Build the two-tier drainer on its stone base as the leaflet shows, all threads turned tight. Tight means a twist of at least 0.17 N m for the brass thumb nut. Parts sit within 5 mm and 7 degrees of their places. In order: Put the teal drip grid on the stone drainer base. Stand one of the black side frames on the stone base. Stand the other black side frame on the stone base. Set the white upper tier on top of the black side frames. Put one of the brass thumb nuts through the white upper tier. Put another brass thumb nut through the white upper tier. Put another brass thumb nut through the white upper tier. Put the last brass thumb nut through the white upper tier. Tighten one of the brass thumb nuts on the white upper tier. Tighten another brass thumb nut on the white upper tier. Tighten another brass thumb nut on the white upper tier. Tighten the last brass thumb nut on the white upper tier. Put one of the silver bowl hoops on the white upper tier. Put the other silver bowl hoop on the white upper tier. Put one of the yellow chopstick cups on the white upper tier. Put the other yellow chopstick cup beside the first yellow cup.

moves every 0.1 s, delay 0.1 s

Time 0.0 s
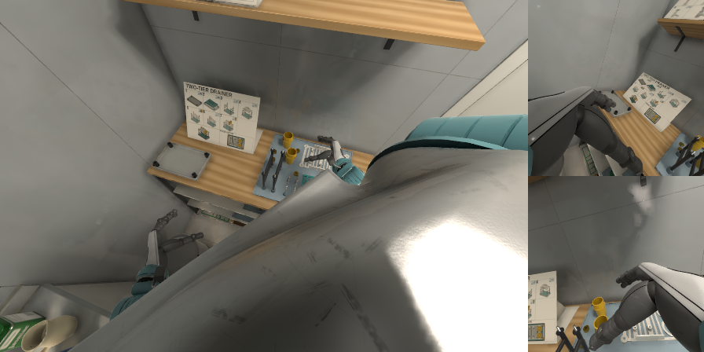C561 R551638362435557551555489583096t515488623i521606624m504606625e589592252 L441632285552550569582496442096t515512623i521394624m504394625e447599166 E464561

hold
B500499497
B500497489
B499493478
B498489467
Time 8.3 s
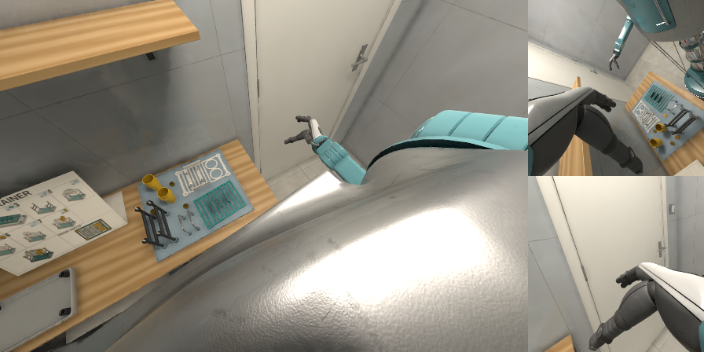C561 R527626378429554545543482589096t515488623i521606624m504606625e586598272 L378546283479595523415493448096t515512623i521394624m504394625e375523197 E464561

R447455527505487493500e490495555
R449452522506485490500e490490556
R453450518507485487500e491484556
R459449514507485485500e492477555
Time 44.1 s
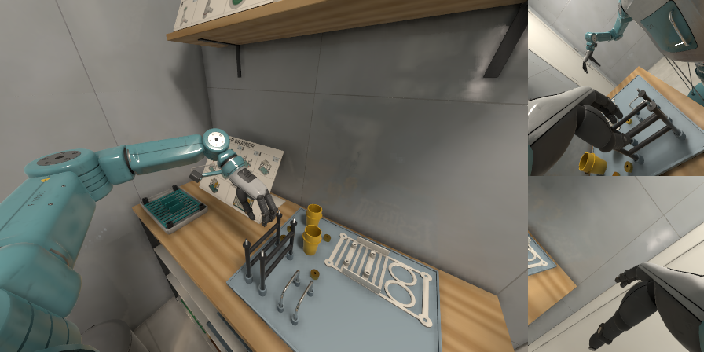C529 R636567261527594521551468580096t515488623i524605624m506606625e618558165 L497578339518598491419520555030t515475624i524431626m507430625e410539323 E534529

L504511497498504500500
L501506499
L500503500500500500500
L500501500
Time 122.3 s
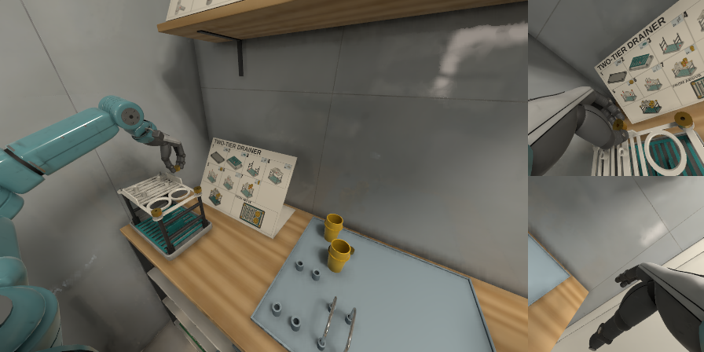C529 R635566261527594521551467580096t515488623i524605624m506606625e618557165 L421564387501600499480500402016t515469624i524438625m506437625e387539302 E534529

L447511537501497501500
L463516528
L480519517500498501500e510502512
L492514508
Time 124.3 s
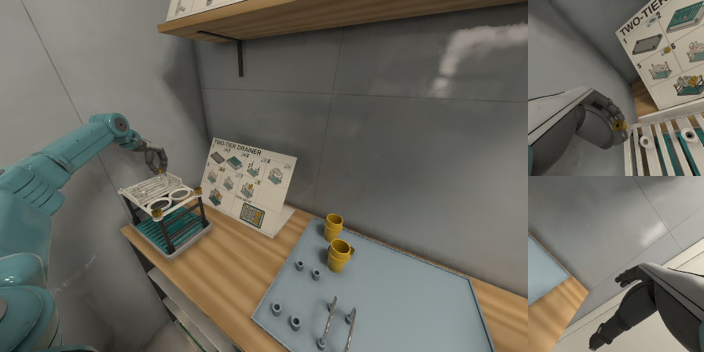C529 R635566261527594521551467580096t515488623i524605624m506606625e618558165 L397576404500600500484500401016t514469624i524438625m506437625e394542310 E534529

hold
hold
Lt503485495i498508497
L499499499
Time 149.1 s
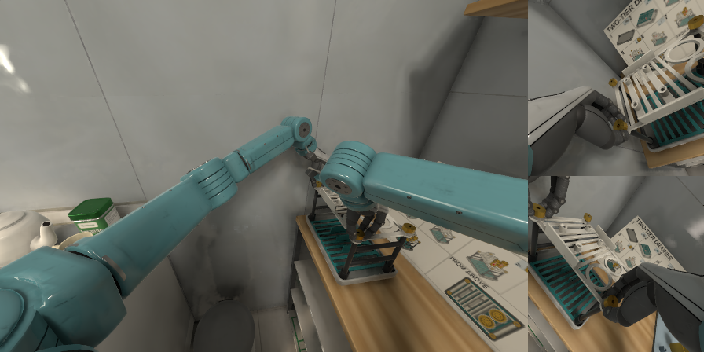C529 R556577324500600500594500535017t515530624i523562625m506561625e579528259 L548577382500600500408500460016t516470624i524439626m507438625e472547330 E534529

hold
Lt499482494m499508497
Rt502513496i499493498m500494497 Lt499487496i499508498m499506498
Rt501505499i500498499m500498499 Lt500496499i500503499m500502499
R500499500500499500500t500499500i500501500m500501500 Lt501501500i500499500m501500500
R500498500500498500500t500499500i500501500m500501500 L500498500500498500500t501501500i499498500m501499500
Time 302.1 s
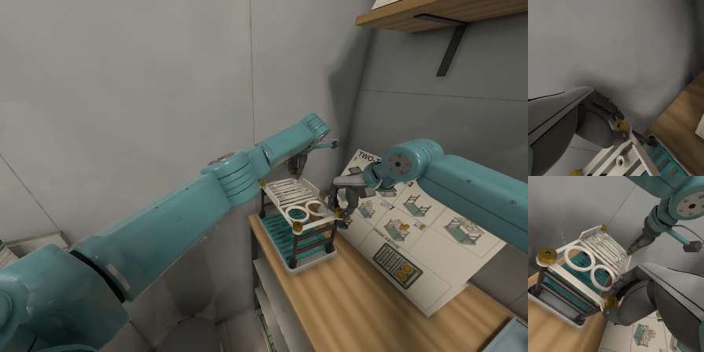C529 R553577345500600500467500594019t515529625i524563626m507564625e588539256 L530577399500600500528500404019t515470625i524436626m507436626e484540325 E534529

R500500500500502500500t500504499i499496499m500499500 L501501500500503500500t501488496i499504498m499506497
R501500499500510500500t501513497i499494498m499497498 L501500500500510500500t502481493i499507497m499509496
R500500499499520500500t502519495i498490497m499493497 L500500500500520500500t502481494i499508498e472506513
R500500500499532500500t502516496 L500500500500531500500m500509496
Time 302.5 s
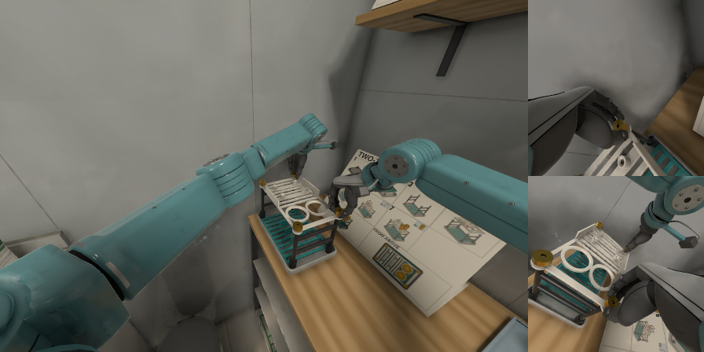C529 R553578345500600500477500597017t515530624i524562626m506563625e588538256 L531577399500600500517500402016t515468624i524437625m506436625e481542326 E534529

R500500500500540500500i498489497m500492497 L500500500500540500500
R500500500500544500500t502511497i498491497m500494497e481485509 L500500500500544500500m500509497
R500500500500545500500 L500499500500545500500
R501500500500545500500t502512496i498491497 L500499501499545499500
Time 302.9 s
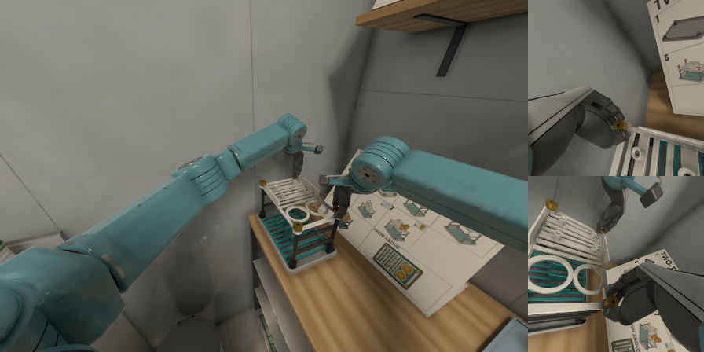C529 R553578345500600500526500597016t515531624i524561626m506563625e584533258 L531578398499600500469500405016t516468624i524438625m506437625e467545331 E534529

R501499500500542500500 L501499501500542499500
R500499499500527500500m500495498 L501500500501527499500
Rt501514496i498490497m500494498
Rt501516496m500493498
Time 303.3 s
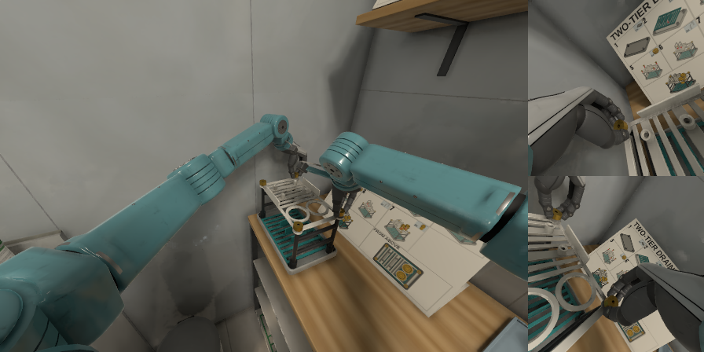C529 R553577345500600500574500568017t515530624i524561626m506562625e570531263 L530577398501600501423501437016t517469624i524438625m506438625e465546332 E534529

Rt501517495i498488496m499492497
Rt501513496i498491497m499494497 Lt499486496i499505498m500505498
Rt500504499i499497499m500498499 Lt500495499i500502500m500502500
Rt500499500i500501500m501501500 L502499500500499501500t500501500i500499500m500499500
R501498500500498500500t500498500i500501500m501502500 L501498500500498501500t500501500m500499500
R501498500500495500500t500498500i500502500m500502500 L501498500500495501500t500501500i500498500m500498500
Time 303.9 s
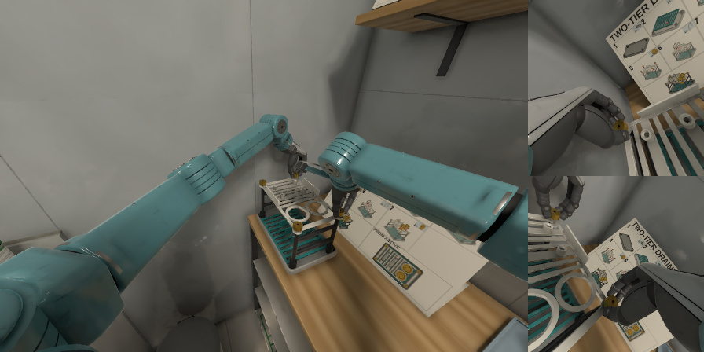C529 R553577345500600500574500568018t515530624i524563626m506563625e570531263 L530577399501600501423501437018t517471625i524438625m506437626e465545332 E534529

R500498500500487500500t500498500i500502500m500503500e513496495 L500498500500488500500t500501500i500497500m500497500
R500499500500478500500t500495500i499507500m500506500 L500499500500479500500t500504499i500494500m500494500
R500500500500468501500t500495500i499507499m500505500 L500500500499468500500t500505499i500494500
R500501500500461501500t500497500 L501501500499460500500t499504499
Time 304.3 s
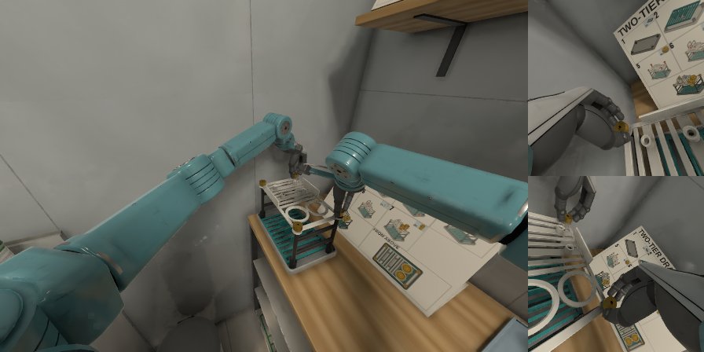C529 R553577346500600500560500580025t515526624i524566626m507567625e575531261 L531577399500600501435501424024t516473625i524435625m506434625e464546332 E534529

R500501500500457500500i500502500 L501500500500457500500t499502500
R500500500500457500500e521509490 L500500500501457500500e526490494
R500500500500459500500 L500500500501459500500m501499500
R501499500500462500500 L500499500500462500500
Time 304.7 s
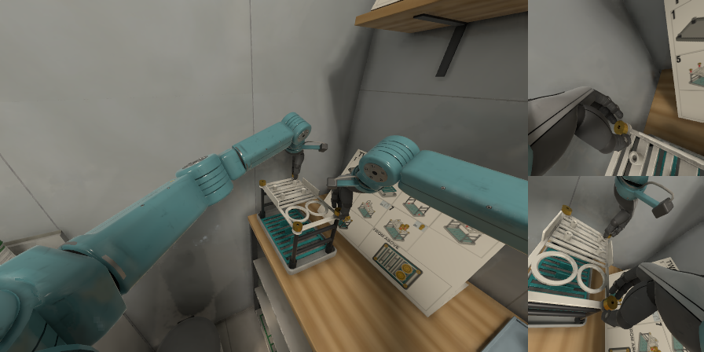C529 R553577345500600500505500600032t515523624i524571626m507570625e586534257 L531577399500600500489500401032t515477624i524430625m506430625e471544330 E534529

R501500500501472500500 L500500499500472500500
R500500500501487501500 L500500499
R499500500500497500500 L500500500500497500500
hold
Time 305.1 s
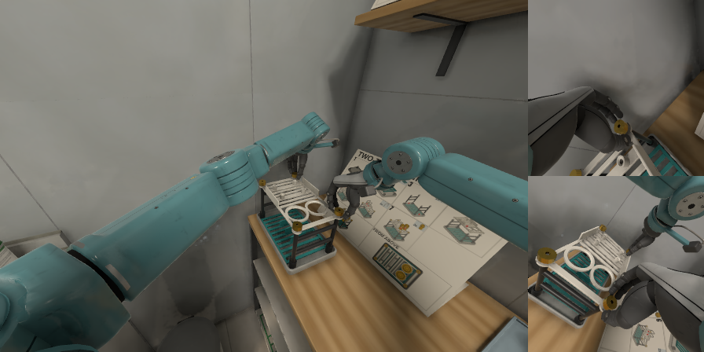C529 R553577345499600501466499594032t515523624i524571626m507570625e587538256 L530577398500600500528500404032t515477624i524430625m507429626e484539325 E534529

hold
Rt500501500i500498499 Lt500499500m500501500
R500501500t500506500i500493499m500495500 L499502501t500495500i500505500m500506500
R500502500i500494500 L499503501
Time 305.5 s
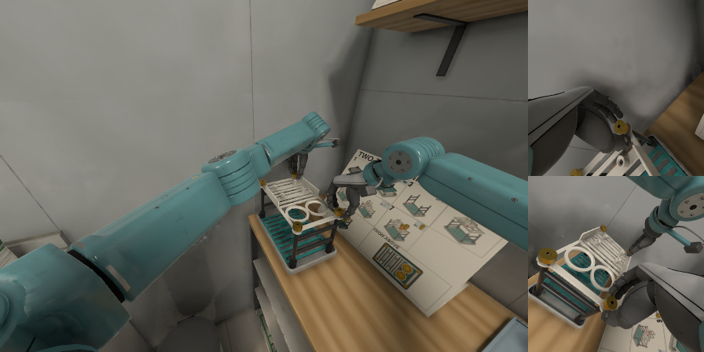C529 R553577345500600500466500594032t515523624i524570626m507570625e587538256 L531577398500600500528500404032t515477624i524430625m507429626e485539324 E534529

R501503500t500505500m500495500 L500502500500501500500t500495500i500505500m500506500
R501501500500501500500t500505500i500496500m500495500 Lt500496500i499505500m500506500
R500500500t500499500i500494500m500495500 Lt500496500i500505500m500501500
Ri500499500m500495500 L501500500500501500500t500496500i500505500
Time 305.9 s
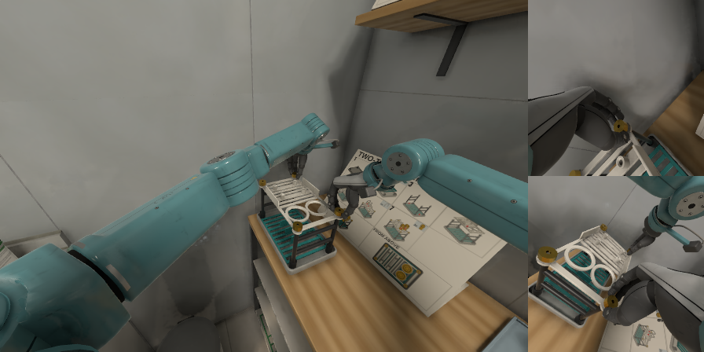C529 R553577345500600500466500594021t515529625i524564626m507564625e588539256 L530577399500600500528500404021t516472624i524436625m507435626e484540325 E534529

Rt501505498i499498499m500499499 Lt500497499i500502499m499504498
R500500500500502500500t502514497i499496498m499497498 L500500499500502500500t500491497i499504498m499508497
R500500499500511500500t502519494i498491497m499493496 L500500499500510500500t501488496i498505498m499509497
R500500500500521500500t502519494m499492496 L500500500500520500500
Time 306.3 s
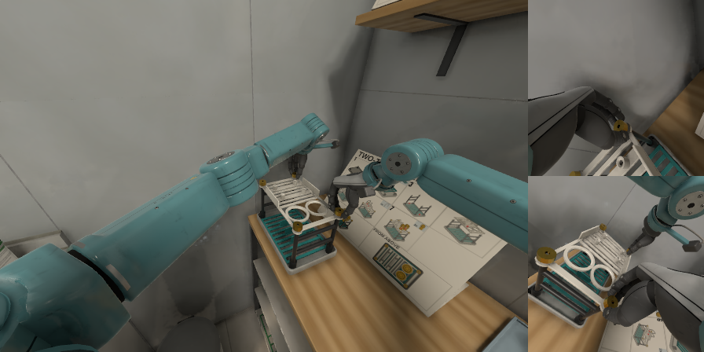C529 R553577345500600500468500595019t515529624i524563625m507563625e588539256 L530577399500600500526500403018t515470624i524438625m506436626e483540325 E534529

R500500500500531500500i499490497e496486502 L500500500500532500500i499506498m500508497
R500500500500539500500t502517495i499490497m500492497 L500500500500540500500
R500500500500544500500 L500500500499544500500
R500499500500545500500 L500500500499544500500t500489497
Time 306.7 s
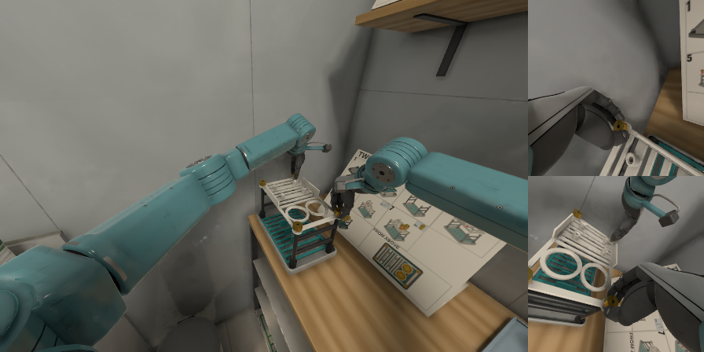C529 R553578345500600500509500600016t515531624i524563625m506562624e586534257 L531577399500600501484500401017t516470624i524438625m506437625e470545331 E534529

R500500501500545500500e464492515 L500500500500545500500
R500499500500542500500 L500499500500542499500t500487496
R500499500500527500500 L500499500500527499500t500485495i499506498m500508497
R500500500500511500500 Lt500483495i498507498m500509497
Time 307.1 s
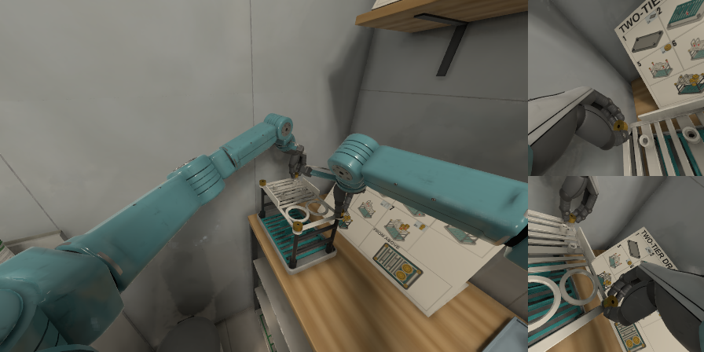C529 R553577345500600500567500574017t514530624i524562625m506562625e573531262 L530577399500600500428500430017t516470624i524439625m506437625e465546332 E534529

hold
hold
Lt499489497i500504499m500506498
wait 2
R499499500
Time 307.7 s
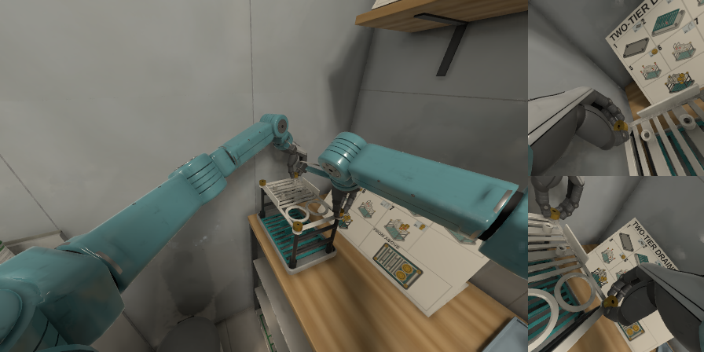C529 R553577345500600500574500568017t514530624i524562625m506562625e570531263 L530577399500600500422500437017t516470624i524439625m506437626e465545332 E534529

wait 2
Rt501509498i499496499m500496499 Lt500494499i499502500m500503499
R500499501500499500500t501500500i500500501m500499500 Lt501500500i500499500m500501500
R500498501500497500500t500499500i500501500m500501500 L501499500500498500500t500501500m500499500
R500498500500495500500t500499500i500502500m500502500 L500498500500495501500t500501500i500498500m500498500
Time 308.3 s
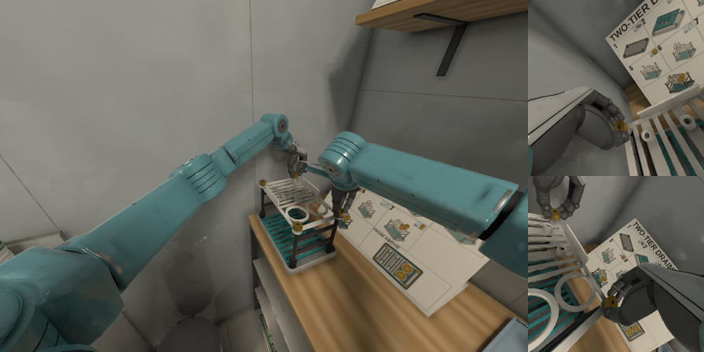C529 R553577345500600500573500568019t514529625i524563626m506562625e569531263 L530577399500600500423500437019t516472625i524438625m506437626e465545332 E534529

R500498500500488500500t500499499i500502499m500502499 L500498499500488501500t500501500i500497500m500497500
R500499500500480500500t500498500i500503500m500503500 L500499499500479500500t500502500i500497500m500497500e493500501
R500500500500469501500t501494500i500506500m500506500 L500501500500469500500t500505500i500494500m500494500
R500501500500461501500t501496500e533503485 L500500501500461500500t499504500i500494500m500495499
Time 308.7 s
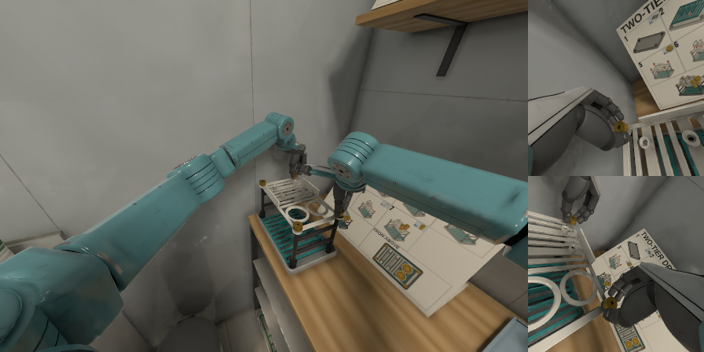C529 R553577346500600500556500583024t514527624i524566625m506565625e575531262 L531577398500600500439500421024t516473625i524435625m506434626e464545332 E534529

R501501499500457500500 L501501500500457500500
R501499500500457500500 L500500500500456500500
R500499500500459501500 L500499500501459500500
R500500500501462500500 L500500500501462500500
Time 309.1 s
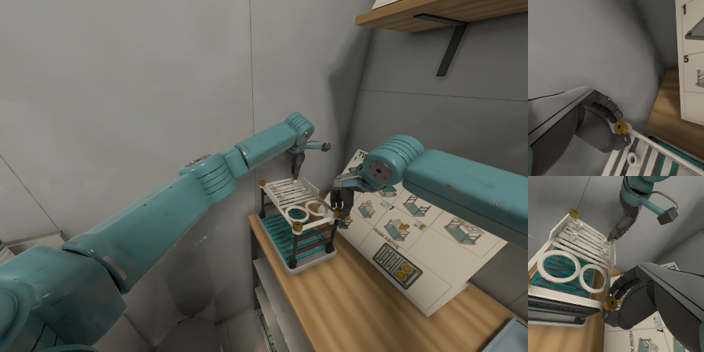C529 R553577345500600500505500600032t515523624i524570625m506570625e586534257 L531577399500600500489500401032t515477625i524430625m506429625e471544330 E534529

R501501500501472500500 L500500500500472500500
R501501500500487500500 L500500499500487500500
hold
R499500500
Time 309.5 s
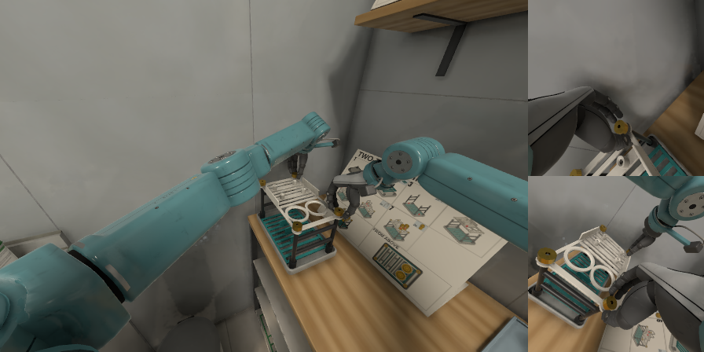C529 R553577346499600500466500594032t515524624i524570625m506570625e587538256 L531577398500600500528500404032t515477625i524430625m506429625e484539325 E534529

R500500500500500500500i499499500 Lt500498500
R500501500t500504500i499494500m500495500 L501501500t500494500i500505500m500505500
R500502500 L500502500t500494500
R500502500t500504500i500494500m500495500 L500502500t500494500m500505500
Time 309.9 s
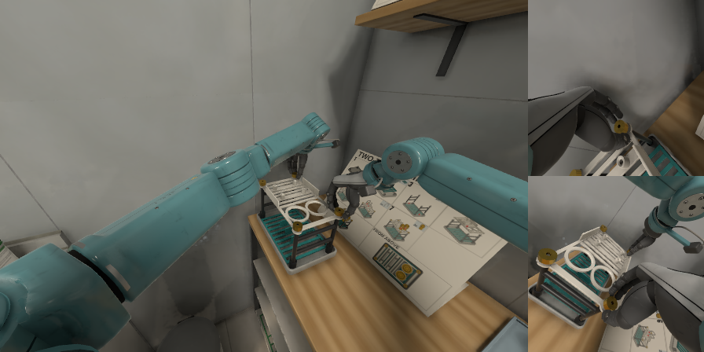C529 R553577346499600500466500594028t515525624i524567626m506568625e587538256 L531577399500600500528500404027t515474625i524432625m506431625e484540325 E534529

R500501500500501500500t500504500i500494500m500495500 Lt500495500i500505500m500505500
Ri500494500m500495500 L500500500500501500500t500496500i500505500m500505500
Rt500498500i500494500m500495500 Lt500501500i500505500m500501500
Rt501503499i500497499m500499499 Lt500495499i499501500m500502499
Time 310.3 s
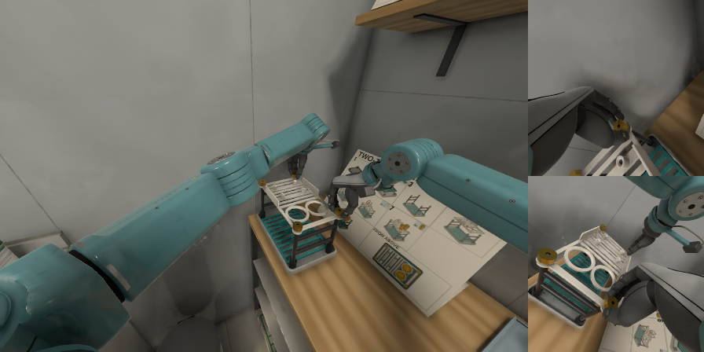C529 R553577346499600500467500594020t515528624i524562626m507563626e587539256 L530577399500600501527501404019t515470625i524437626m506435626e484540325 E534529

R501501500500501500500t501511497i499495498m500496498 L500500500500501500500t501487496i499504498m500505497
R501501499500507500500t502519495i498493497m499494497 L501500500500507500500t501480493i499507497m500508496
R500500500500516500500t502519495i498491497m499493497 L500500500500516500500t501483494i499507497m500507497
R500500500499527499500i498490497m499492497e498486500 L500500500500527500500t501484495i499507498m499508497e466508515
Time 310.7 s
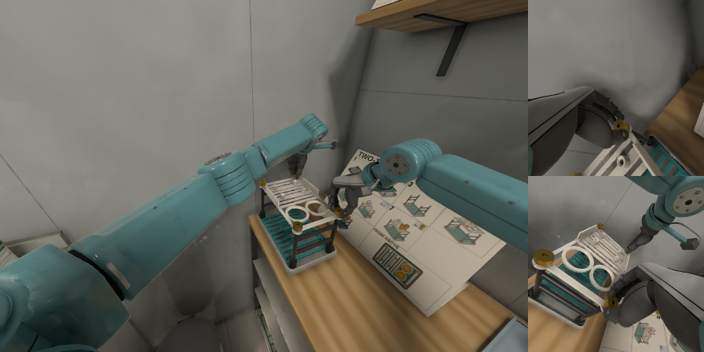C529 R553577346499600500473500596017t515530624i524561626m506562625e588538256 L531577399500600500520500402017t516468624i524437625m507436625e482541326 E534529

R500500500499537500500m500491497 L500500500500537500500t501483495i499508498m499509497
R500500500500543500500 L500500500499543500500t501482494
R501500500500545500500t501516495m500491496 L500500501499545500500
R501500500500545500500e468491514 L500500501500545500500i498507498
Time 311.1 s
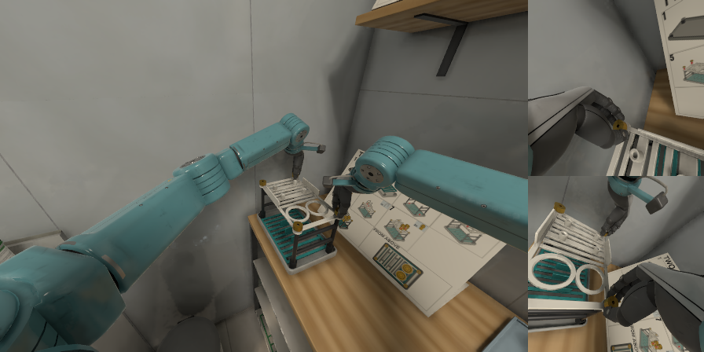C529 R553577346500600500527500596017t515530624i524561626m506563625e584533257 L531577398499600500467500406016t516468624i524438625m506436625e468545331 E534529

R500500500500545500500 L500500501500544499500
R500500499500534500500 L500499501500533499500
R500500499500516500500 L501499501500516499500
hold
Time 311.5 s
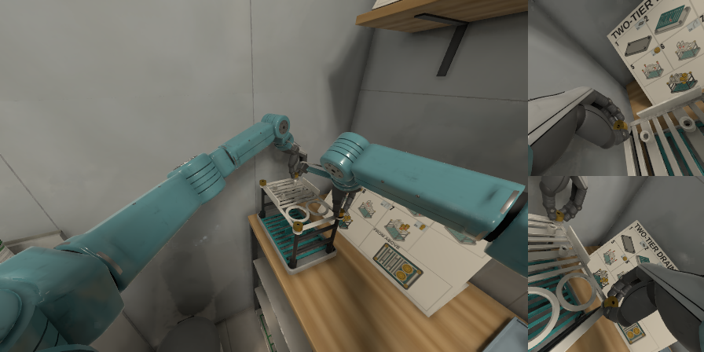C529 R553577346500600500573500568017t515530624i524561626m506563625e571531263 L531577398500600500423500436016t517469624i524438625m506437625e465545332 E534529

hold
Lt499482494m500506498
Rt501507498i499495498m500496498 Lt499491498i500503499m500503499
Rt500499500i500501500m500500501 Lt500501500i500499500m500500499
R500499500499497500500m500501500 L501499500500498500500m500499500
R500498500500494500500t500499500i500502500m500502500 L501498500500495500500t500501500i500498500m500498500
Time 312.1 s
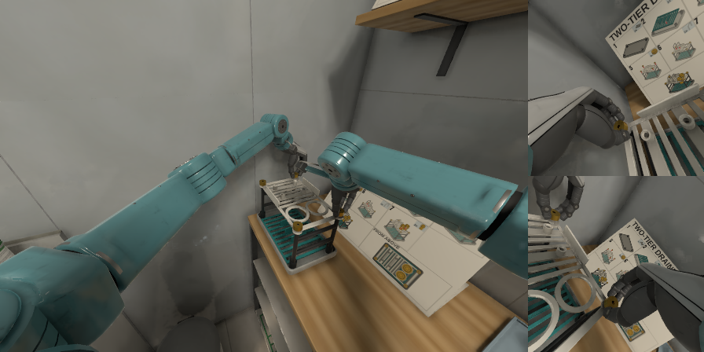C529 R553577346500600500574500568019t515529624i524562626m507564626e569531263 L531577398500600500423500437019t517471625i524437625m506437625e465545332 E534529

R500498500500487501500t500498500i500502500m500502499 L500498500500488500500t500501499i500497500m500497500
R500499499500479501500t500497500i500503500m500503500e522497492 L500499500500479500500t500502499i500496500m500496500
R500500500500469501500t500494500i500508500m500505500 L500501500500468500500t499506499i500494500m500495500
R500500500500461500500t500496500i500506499 L500500500500460500500t499505500
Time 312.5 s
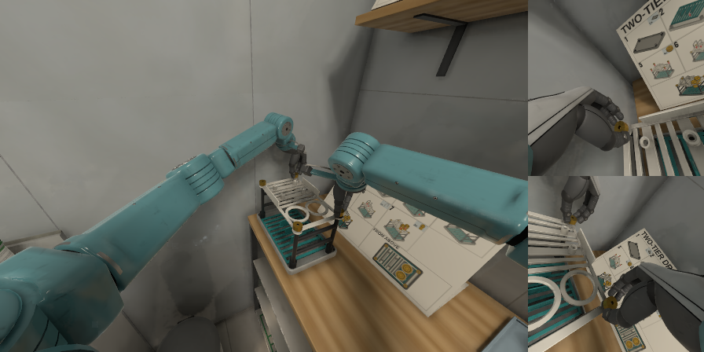C529 R553577345500600500556500583025t515526624i524565626m507566625e575530261 L531577399500600500439500421024t517473624i524434625m506433625e464546332 E534529

R500500500500457500500t500498500m500503500 L501500500500457500500t499503500
R500500500500456500500 L501499500500457500500e528489493
R500500500500459500500 L500500500500459500500m501499500
R501500500500462500500 L500499501500462500500
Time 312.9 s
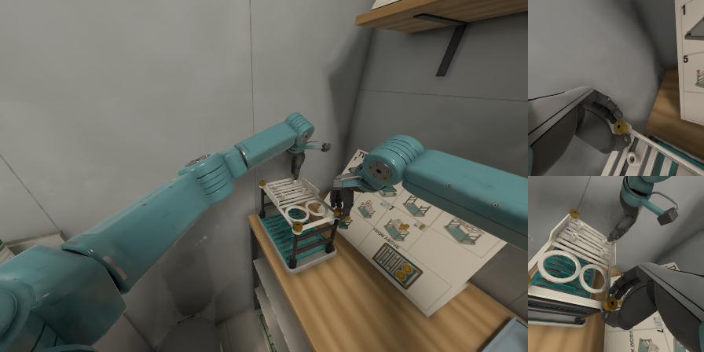C529 R553577345500600500497500600032t515523624i524570625m507570625e586534257 L530577399500600500496500400031t516477624i524430625m506430625e471544330 E534529

R501500500501472501500 L500500500500472500500
R501500500501487501500e500502501
R500500500
R499500500500500499500 L500500500500500500500
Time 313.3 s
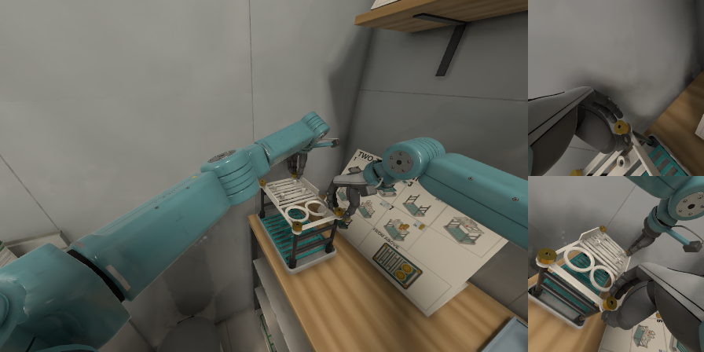C529 R553577346499600500466499594032t515523624i524570625m507570625e587538256 L530577399500600500528500404032t516477624i524430625m507430625e484539325 E534529

hold
hold
hold
hold
hold
